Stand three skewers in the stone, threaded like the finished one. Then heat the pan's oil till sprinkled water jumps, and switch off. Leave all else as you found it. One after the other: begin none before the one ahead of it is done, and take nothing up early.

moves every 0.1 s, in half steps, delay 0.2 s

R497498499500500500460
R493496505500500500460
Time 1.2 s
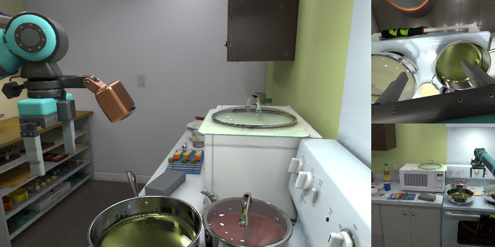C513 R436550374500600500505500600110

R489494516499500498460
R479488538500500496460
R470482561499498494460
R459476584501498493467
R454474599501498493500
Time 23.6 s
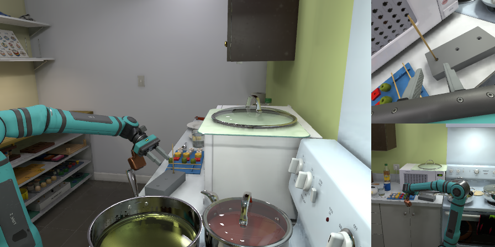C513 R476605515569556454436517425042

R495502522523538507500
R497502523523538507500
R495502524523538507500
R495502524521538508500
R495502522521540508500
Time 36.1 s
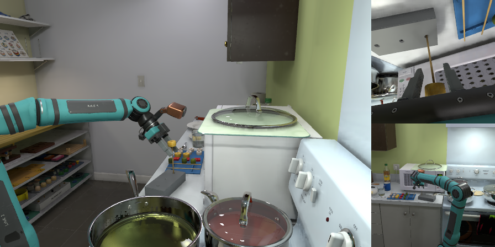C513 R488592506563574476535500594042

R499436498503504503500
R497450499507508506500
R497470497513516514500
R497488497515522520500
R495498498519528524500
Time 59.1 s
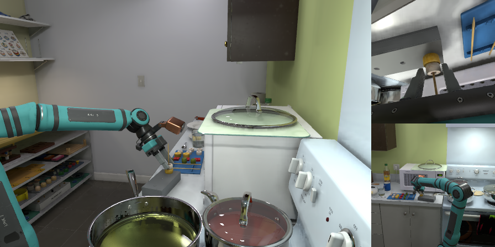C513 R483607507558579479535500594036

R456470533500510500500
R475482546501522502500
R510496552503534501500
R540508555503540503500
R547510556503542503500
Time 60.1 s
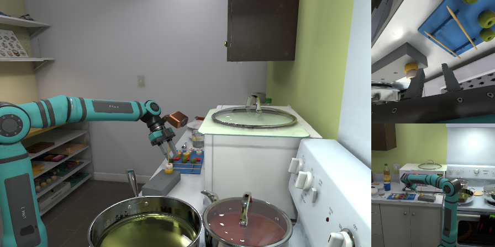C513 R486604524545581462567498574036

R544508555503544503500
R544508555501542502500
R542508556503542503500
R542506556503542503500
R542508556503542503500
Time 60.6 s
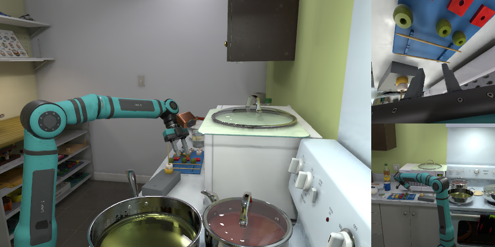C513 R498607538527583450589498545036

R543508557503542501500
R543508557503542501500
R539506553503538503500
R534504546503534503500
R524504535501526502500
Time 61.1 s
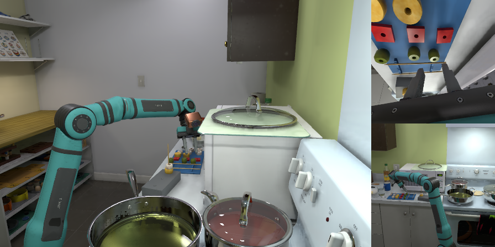C513 R507609550510584447599499516036

R517502523501518502500
hold
hold
hold
hold
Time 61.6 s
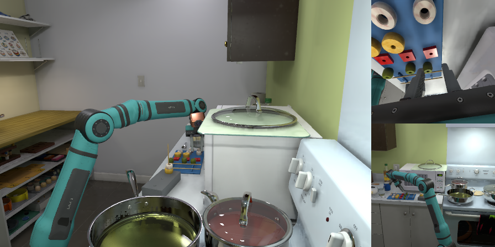C513 R513611558498585447600500497036

hold
R497508499
R499520498
R499536498
R498542496
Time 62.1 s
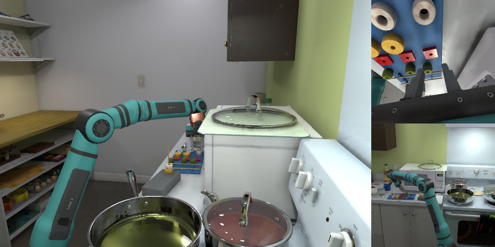C513 R512612558498585447600500497036

R497538497
R497526497
R499514498
R499504498
hold
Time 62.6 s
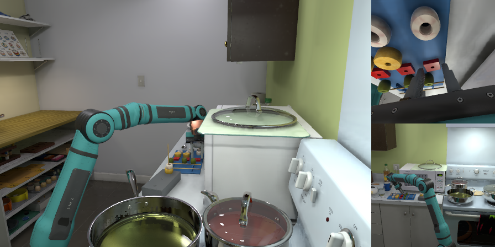C513 R513620558498585447600501497036

hold
hold
hold
R497496499500500500490
hold
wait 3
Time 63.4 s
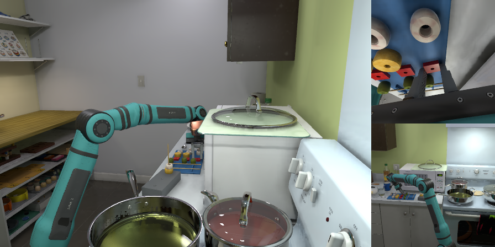C513 R513620558498585447600501497028

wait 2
R498486496502500499495
R498470496
R497446493499498498500
R492430488499492498500
R484430474500480500500
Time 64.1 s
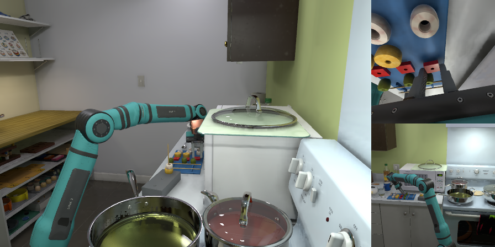C513 R513616558499585447600500498027

R477436458500468500500
R472446447500460500500
R469452444499458498500
R469454446500458500500
R469456446500458500500
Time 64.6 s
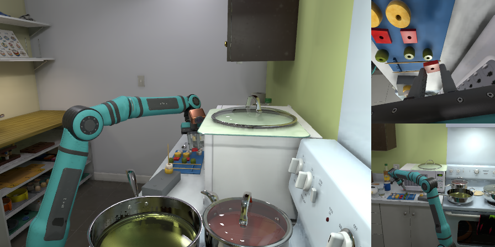C513 R509604551509585448598500518027

R471454445502458499500
R469454446501458497500
R469454446501458497500
R468454447499456498500
R469454446500456500500
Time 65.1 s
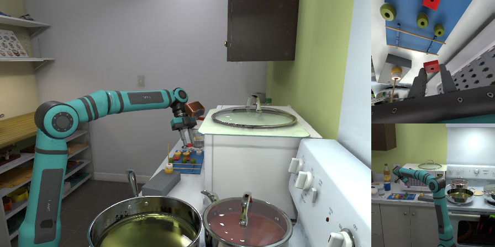C513 R502593538527585455586500551027

R468454447500458500500
R468454448502458499500
R468454448502458499500
R468454448502458499500
R468456447500458500500
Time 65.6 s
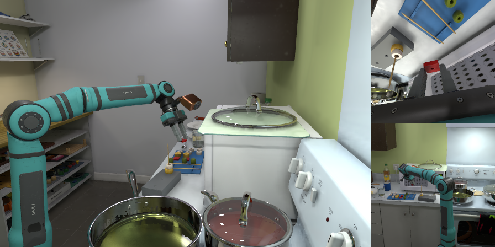C513 R495584526540585466564500577027

R466456447499460498500
R462460445499462498500
R461472441501472497500
R460486439502484499500
R466496447
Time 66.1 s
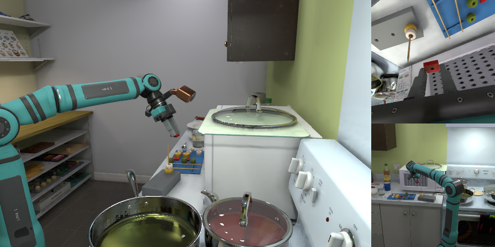C513 R488575514549585480538500592027

R475500459500498500500
R486500478
hold
hold
hold
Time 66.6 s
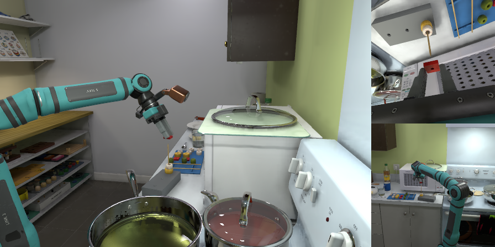C513 R483575506550585482535499594027

R497508499
R496518502
R496526502
R496526502
R497526499
R497526499
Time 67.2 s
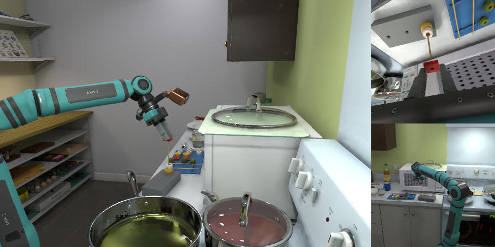C513 R483579507550585482535500594027

R497536499
R497550499
R499574498
R500582500499500503500
R498582501
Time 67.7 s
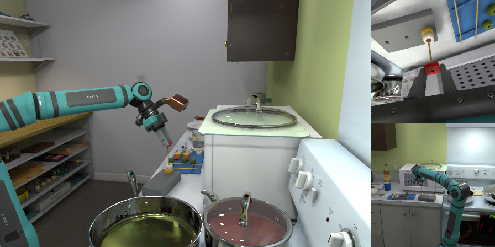C513 R483586506550584482535499594028

R498574501
R497558499501500502506
R497540499
R497524499
hold
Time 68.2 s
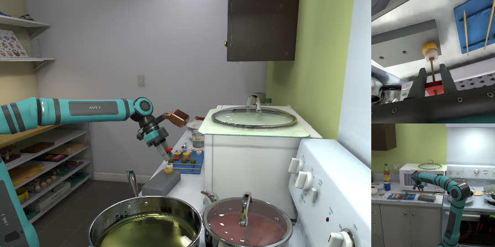C513 R483601507550585481535500594027

hold
hold
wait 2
R502508499500500500510
R502508499500500500508
hold
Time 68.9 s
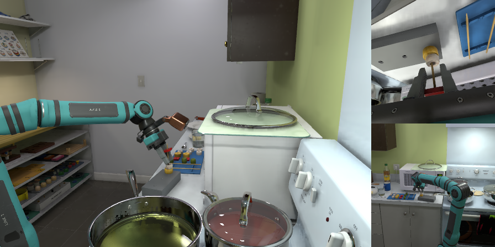C513 R483602507549585482535500594029

R497498499
R495488498
R497476499
R497458499
R497440499
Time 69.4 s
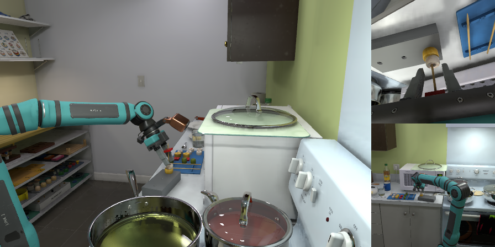C513 R483603506549585482535500594036

R497426499
R497422499
R499422498
R499424498501498502500
R498440501502496510500
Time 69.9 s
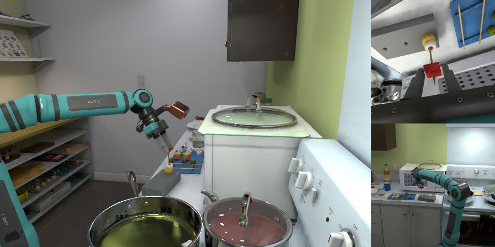C513 R483587507549585482535500594036

R496466502505492522500
R496492502507490532500
R496502500511488539500
R494504501512488541500
R494500501512488541500
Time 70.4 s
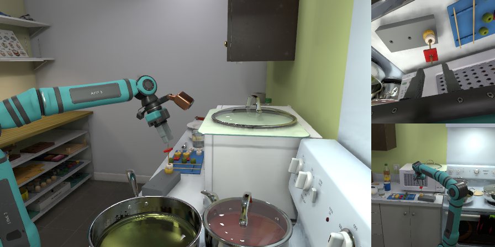C513 R483581507535593488530501595036

R492502501512488541500
R494500501513488538500
R494500501510490533500
R496498500506492524500
R495498498504496514500
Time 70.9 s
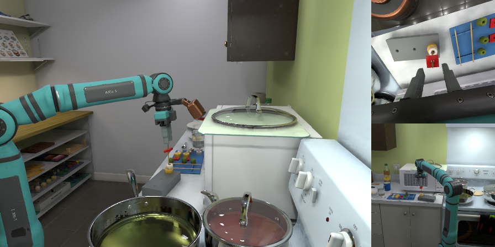C513 R482581507508600498521500598036

hold
R499500498
hold
hold
hold
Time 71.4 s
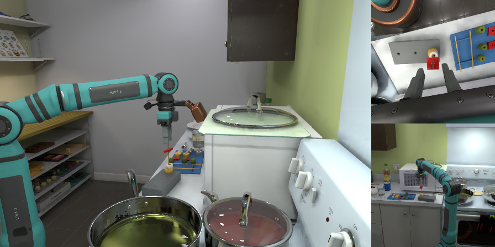C513 R481581507501600500518499598036

R499498498499500503475
hold
hold
hold
R497502499
R497508499500500500500
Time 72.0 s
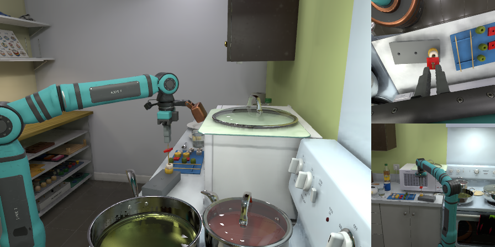C513 R481581507500600500518500598011

R497514499
R497518499
R496520500
R497522499
R497522499
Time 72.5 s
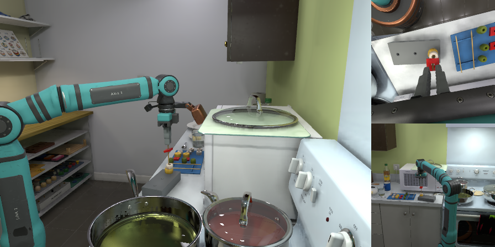C513 R481584507500600500518500598011

R497522499
R497526499
R497532499
R499542498
R499554498
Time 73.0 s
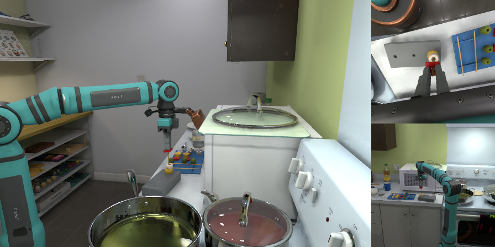C513 R481589507500600500518500598012

R501560497
R499562498
R499554498
R497544499
R499530498
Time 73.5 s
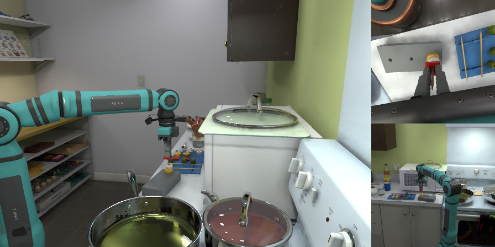C513 R481599507500600500518500598012

hold
hold
hold
R498508501
hold
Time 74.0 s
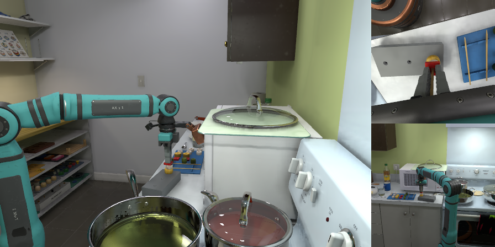C513 R481602507500600500518500598012

hold
R497510499
R497512499
hold
hold
hold
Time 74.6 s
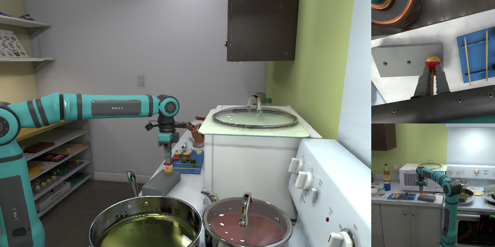C513 R481603507500600500518500598012

R500508500500500500525
hold
hold
hold
R497500499
R493494499
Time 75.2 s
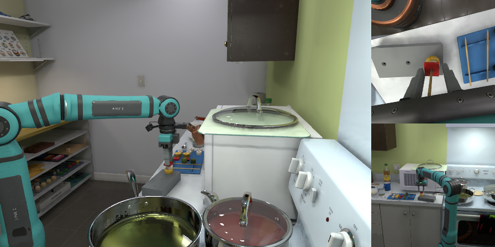C513 R481604507500600500518500598036

R486484502
R467474515499504498500
R455470531498508495500
R477484556493516490500
R517498578488524483500
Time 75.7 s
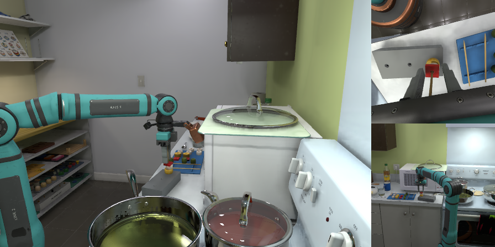C513 R478601509501600500519500598037

R552512593485530480500
R561516598485532480500
R557514595487532480500
R557514593486532478500
R557512593486532478500
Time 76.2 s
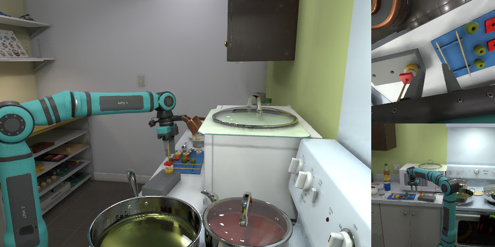C513 R484602527512599488539506592037

R559514594484532479500
R559512594484532479500
R558514592484532479500
R557512593486532478500
R556512591486532478500
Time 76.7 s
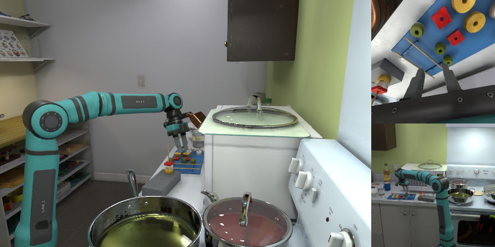C513 R499606551524592470564508576037

R556512591486532478500
R556512591486532478500
R551510585487530480500
R545508576488526483500
R532504553490518487500
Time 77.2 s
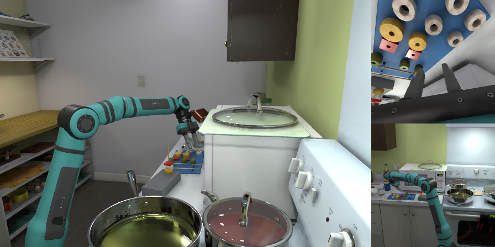C513 R512609572530583454582503557037

R522502534492512492500
R509500516496506495500
R502498505
hold
hold
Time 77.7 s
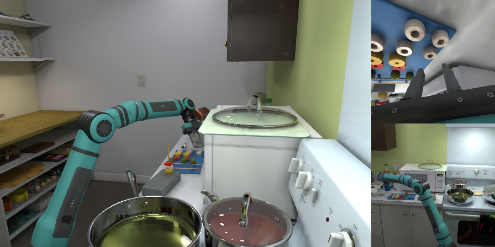C513 R517610580530579446587500549037

hold
R497510497
R497522497
R498536496
R498540496
R498538496
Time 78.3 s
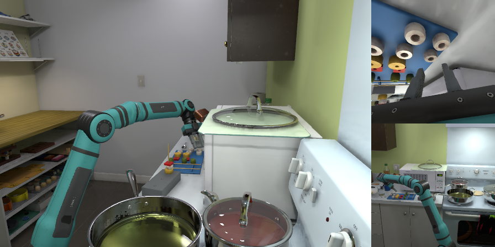C513 R516614580530579446587500549037

R497528497
hold
hold
hold
hold
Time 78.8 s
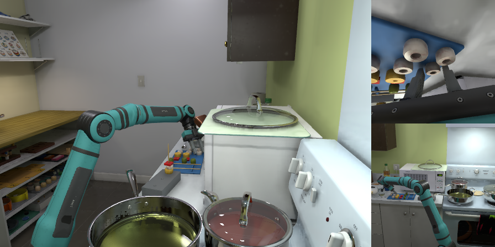C513 R516620580530579446587500549037

hold
hold
hold
hold
R498496496500500500490
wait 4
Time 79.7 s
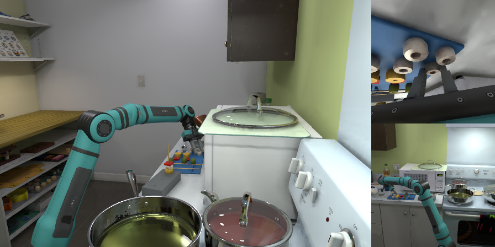C513 R516620579530579446587500549028

hold
R497486499
R497470497
R494446492502498499500
R491430480502494499500
R479424452500486500500
R466428428500478500500
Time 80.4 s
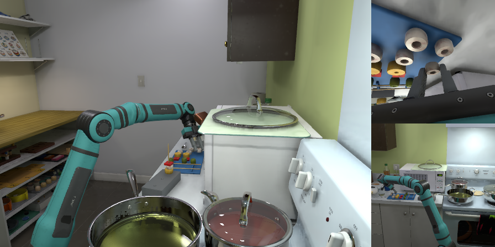C513 R516613578531579447586500550028

R456434406500472500500
R453438398502470499500
R452440397500468500500
R452442397500468500500
R452442397499468498500
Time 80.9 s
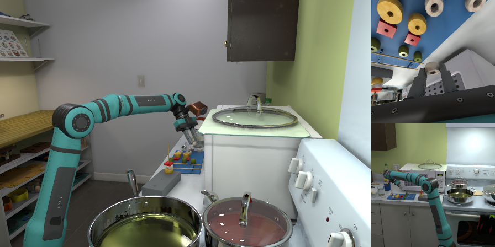C513 R509600561540579453576500565028

R452442397499468498500
R450440397500468500500
R450440397500470500500
R450440397502470499500
R451442399502470499500
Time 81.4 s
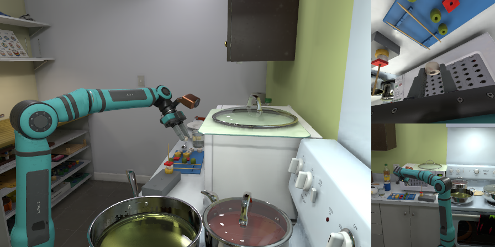C513 R497586536551579466556501583028

R452446401500470500500
R453454405500474500500
R457468414500482500500
R462482425
R470494441500496500500
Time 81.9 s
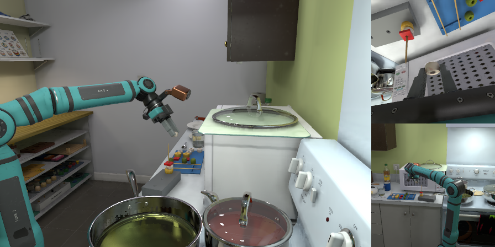C513 R487575515557579478537500593028

R479500457
R487500475
hold
hold
hold
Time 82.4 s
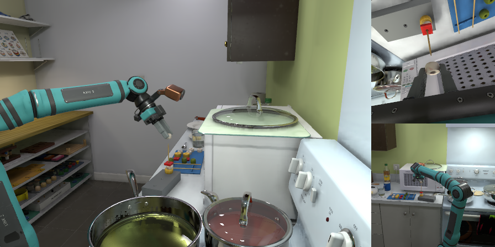C513 R483575506557579479535500594028

hold
hold
R498498501
hold
hold
R497498499
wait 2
R498508501
R498518501
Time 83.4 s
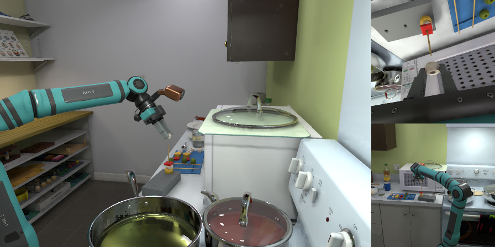C513 R483575506557579479535500594028

R500526500
R499526498
R499524498
R497524499
R497532499
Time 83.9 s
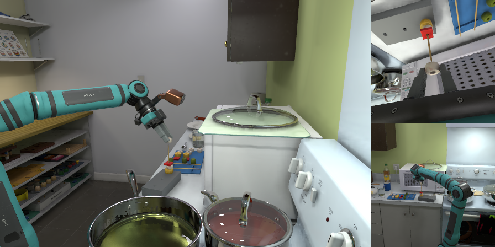C513 R483580506557579478535500594028

R496542500
R496556500
R496564502
R496566500
R496560500
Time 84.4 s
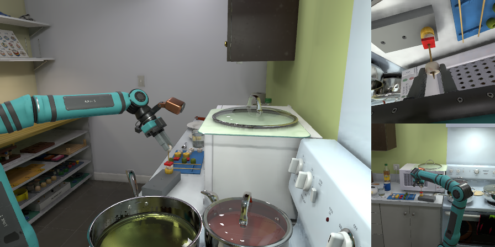C513 R483591506557579478535500594028

R496544500
R497528499
R497514499
hold
hold
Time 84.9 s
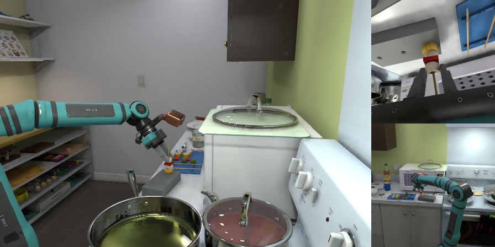C513 R483601506557579478535500594028

hold
R498496501500500500507
hold
hold
R499498498
R496494500
